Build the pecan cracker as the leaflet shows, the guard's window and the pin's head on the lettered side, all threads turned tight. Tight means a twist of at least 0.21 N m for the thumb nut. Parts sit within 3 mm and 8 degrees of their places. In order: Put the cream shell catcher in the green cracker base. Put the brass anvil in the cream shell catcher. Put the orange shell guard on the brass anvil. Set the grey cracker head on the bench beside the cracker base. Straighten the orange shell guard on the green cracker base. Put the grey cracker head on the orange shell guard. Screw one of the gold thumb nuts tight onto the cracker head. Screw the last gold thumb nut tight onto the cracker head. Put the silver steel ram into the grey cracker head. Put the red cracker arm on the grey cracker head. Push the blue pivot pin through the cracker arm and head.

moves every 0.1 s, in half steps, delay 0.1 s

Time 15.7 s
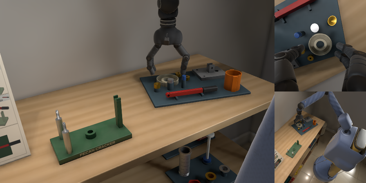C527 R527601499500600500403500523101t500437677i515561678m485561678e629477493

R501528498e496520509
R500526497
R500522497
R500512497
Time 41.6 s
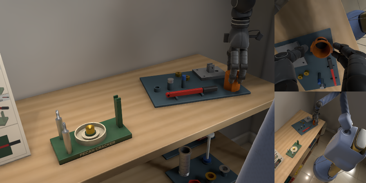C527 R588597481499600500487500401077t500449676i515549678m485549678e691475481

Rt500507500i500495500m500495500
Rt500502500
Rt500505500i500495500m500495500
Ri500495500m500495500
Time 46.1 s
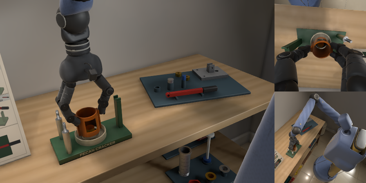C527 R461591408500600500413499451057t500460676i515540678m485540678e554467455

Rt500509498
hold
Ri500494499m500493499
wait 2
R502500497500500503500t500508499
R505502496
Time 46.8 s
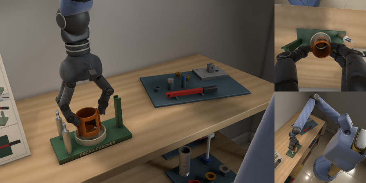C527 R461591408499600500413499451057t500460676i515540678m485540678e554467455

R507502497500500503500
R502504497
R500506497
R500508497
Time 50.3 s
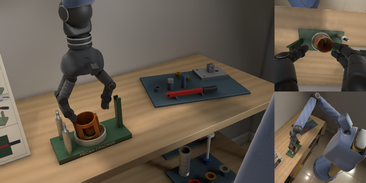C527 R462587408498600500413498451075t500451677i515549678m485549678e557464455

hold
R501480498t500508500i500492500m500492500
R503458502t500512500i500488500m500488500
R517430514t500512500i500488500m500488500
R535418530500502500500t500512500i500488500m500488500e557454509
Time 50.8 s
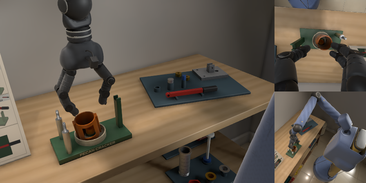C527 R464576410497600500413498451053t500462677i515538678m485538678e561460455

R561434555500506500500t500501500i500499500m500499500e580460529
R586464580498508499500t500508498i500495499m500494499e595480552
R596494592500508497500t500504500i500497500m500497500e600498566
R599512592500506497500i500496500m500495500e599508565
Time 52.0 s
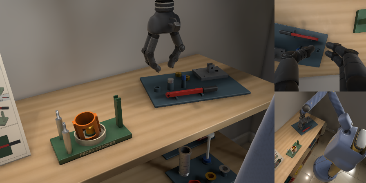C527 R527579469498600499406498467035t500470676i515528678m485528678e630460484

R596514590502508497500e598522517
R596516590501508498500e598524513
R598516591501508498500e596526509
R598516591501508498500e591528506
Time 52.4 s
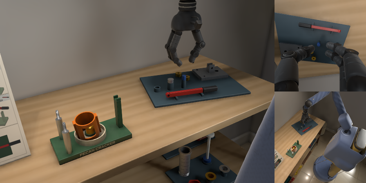C527 R549583490499600499404498473035t500470676i515528678m485528678e652465486

R598516591502508497500e587528502
R596514590502506497500e580528500
R586512583501506498500e570526498
R575514570501506498500e557524499
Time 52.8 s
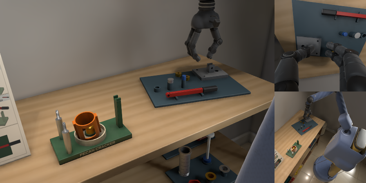C527 R568586507499600499403499477035t500470676i515528678m485528678e671471486

R549522545502504497500
R522526521
R505516506
R500502500503502500500
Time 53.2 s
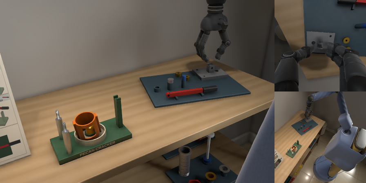C527 R575591514500600499402500479035t500470676i515528678m485528678e676475487

hold
hold
hold
hold
R497498498
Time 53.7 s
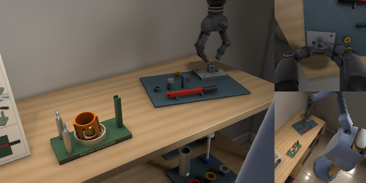C527 R575591514500600500402500480035t500470676i515528678m485528678e676475487

R497496498
R497496498
hold
hold
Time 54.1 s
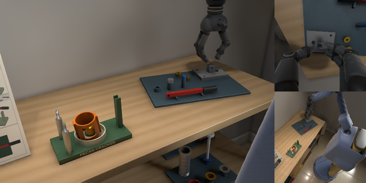C527 R575591514500600500402500480035t500470676i515528678m485528678e675474487

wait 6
R500508497
R500520497
R500528497
R500530497
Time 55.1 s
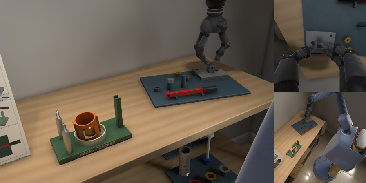C527 R575595514500600500402500480035t500470676i515528678m485528678e675477488

R500526497e500514507
R501520496
R500510497
hold
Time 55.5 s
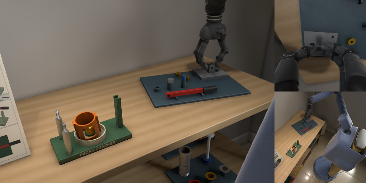C527 R575601514500600500402500480035t500470676i515528678m485528678e674479489

hold
hold
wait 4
Rt500508500i500492500m500492500
Rt500511500i500488500m500488500
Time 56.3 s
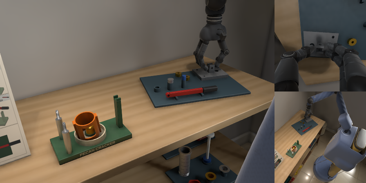C527 R575601514500600500402500480033t500472676i515527678m485527678e674479489

Rt500508500i500493500m500493500
Rt500506498i500495498m500494498
Rt500514494i500490496m500490496
Rt500522489i500483493m500483492
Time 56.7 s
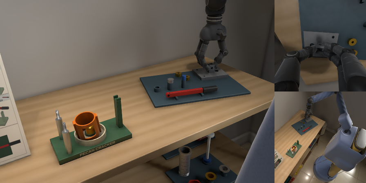C527 R575601514500600500402500480018t500479676i515520677m485519678e675479489

R500488497t500523489i500483493m500482493
R501474496t500523490i500482493m500481493
R496452492
R486432485e496468485
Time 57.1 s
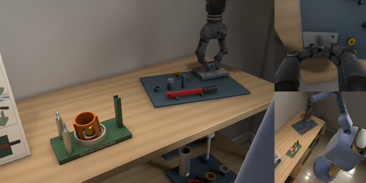C527 R575596514500600500402500480015t500481675i515519677m485519678e675477488

R463418466500496500500e479458485
R435422440500494500500e456458489
R416436421500494500500e434460493
R405450413500494500500e422464496
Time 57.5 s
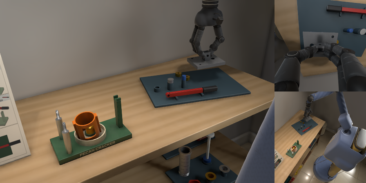C527 R560580500500600501403500476015t500481675i515519677m485519678e666467485

R402456409500494500500e415468496
R404458408500492500500e414470493
R402458409499492502500e412472489
R401460408499494502500e409472487
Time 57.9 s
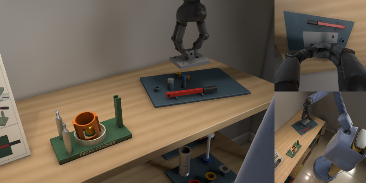C527 R541573483500600501404500471015t500481675i515519677m485519678e647459483

R401466408499494502500e405476485
R400470405497492500500e402480483
R399474407497492500500e400484479
R400478405499492502500e400488476
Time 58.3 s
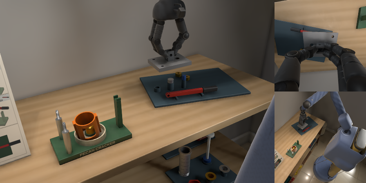C527 R519567463501600500406501466015t500481675i515519677m485519678e624453478

R400482405499492502500e398492475
R400486405499492502500e394496470
R399492407499494502500e393500464
R399498404500494503500e393504461
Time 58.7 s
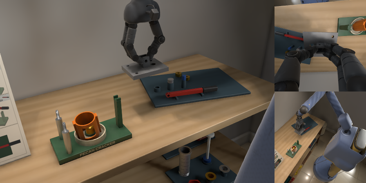C527 R497565443501600500408501461015t500481675i515519677m485519678e599451470

R399502404500492503500e392506458
R400504405499492502500e392510451
R400506405499492502500e394512445
R400506405500492503500e396514439
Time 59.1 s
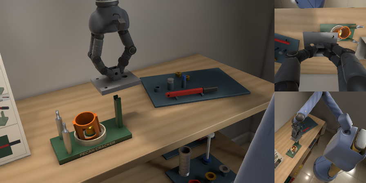C527 R474567422500600500411500455015t500481675i515519677m485519678e575452459

R404504410500494503500e403516439
R413506419499494502500e415518440
R435510440e436518455
R464520465500496503500e459522481
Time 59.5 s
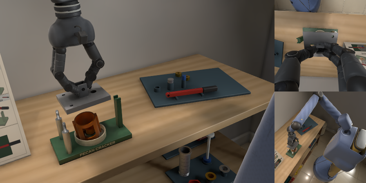C527 R455570404501600500413501451015t500481675i515519677m485519678e555455445

R488520486e481518499
R500508497e495510507
Re501504506
hold
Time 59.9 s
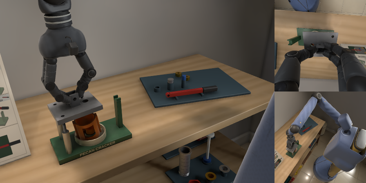C527 R454573404500600500413500451015t500481675i515519677m485519678e553457445

R501494498
hold
hold
R502496501
Rt500521490m500480491
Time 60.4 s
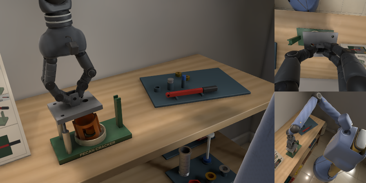C527 R454573404499600500413500451015t500481675i515519677m485519678e553457445

hold
hold
hold
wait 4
R504496498498504503500
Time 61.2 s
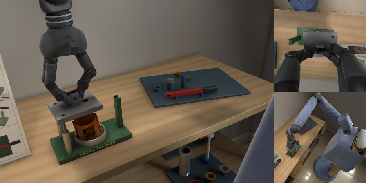C527 R454573404499600500413500451015t500481675i515519677m485518677e553457445

R504498498497508505500
R504502501
R503508500
R501508496
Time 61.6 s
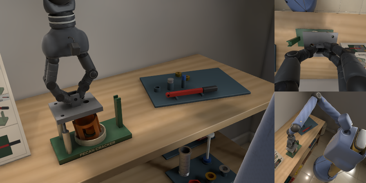C527 R454574404497600499411497454015t500481675i515518677m485518677e554459448

R501508496
R501510498
R501512498
R501514498e495510504
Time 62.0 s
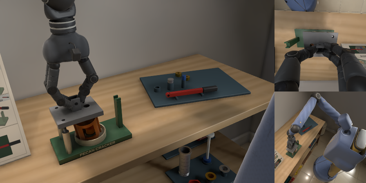C527 R454578404497600499411497454015t500481675i515518677m485518677e553461449

R501516498e495510504
R501516498e494512505
R501514498e494512505
R501510498e497510505
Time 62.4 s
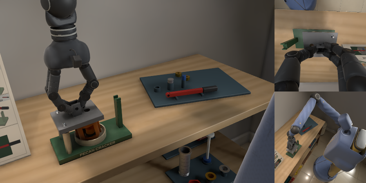C527 R454581404497600499411497454014t500482675i515519677m485519677e552463449

R503508500e498508503
Rt500519492i500481492
hold
R503504500
R503492500
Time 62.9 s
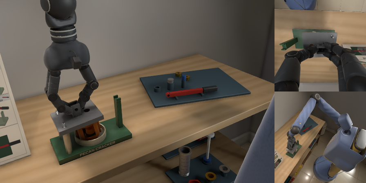C527 R454581404497600499411497454014t500482674i515519677m485519677e552463449

R504476501
R504462501
R503454500
R501456498
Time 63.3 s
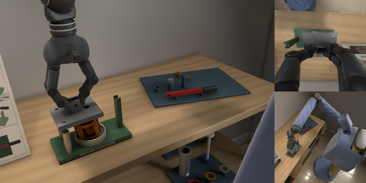C527 R454576404497600499411497454015t500481675i515519677m485519677e554460449

R501460498
R501476498
Re501494496
hold
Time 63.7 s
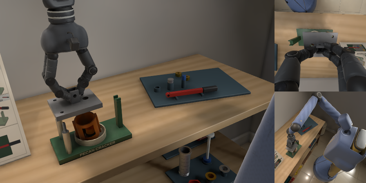C527 R454571404497600498411497454015t500481675i515518677m485519677e555457447

hold
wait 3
R502496497
hold
hold
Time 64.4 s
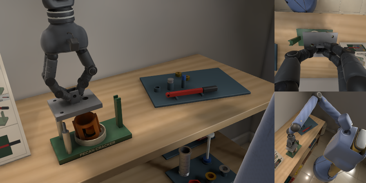C527 R454571404497600499411497454015t500481675i515518677m485519677e555457447

R501494498
hold
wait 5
R498484506
R495474518
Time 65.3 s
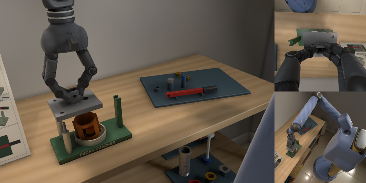C527 R454570404497600499411497454015t500481675i515518677m485519677e556457447

R488478545
R479488571e506504509
R474494589498500499500e503508510
R471496597e497510508
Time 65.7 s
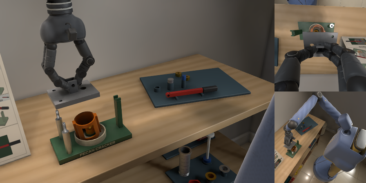C527 R449568422498600497411497454015t500481675i515518677m485519677e557457448

R471498597e493512507
R472504593500500500500e488518506
R476526579e483530510
R482552561e481542516
